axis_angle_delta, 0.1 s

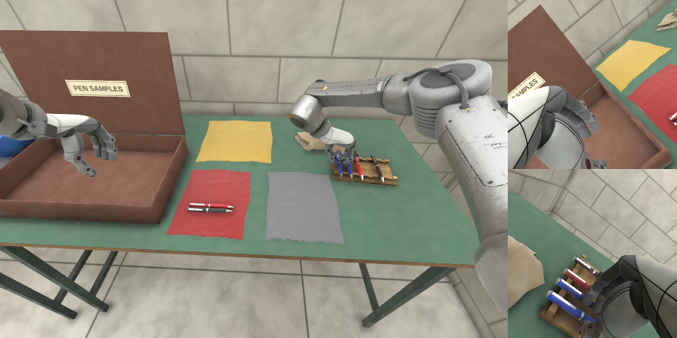R 676 -372 863, -6 -20 -98, -25 -95 21, 20, tips 16 32 134, 26 69 135, 7 69 135, -11 43 71. L 552 291 1033, 0 0 -100, -97 26 0, 39, tips 14 -23 134, 25 -78 136, 6 -78 135, -11 -79 131. Base. Camera 135 -9 1372, 72 -9 -69, -12 -99 0

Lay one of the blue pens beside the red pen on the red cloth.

right position: -0.1 0.0 -0.7; gripper: 2.0; thumb: 0.0 0.0 0.0; index: 0.0 -0.1 0.1; middle: 0.0 0.0 0.0; ring: 0.0 0.0 0.0
left position: 0.0 0.0 0.0; gripper: 4.0; thumb: 0.0 0.0 0.0; index: 0.0 -0.1 0.0; middle: 0.0 0.0 0.0; ring: 0.0 -0.1 0.0
base: 0.0 0.0 0.0
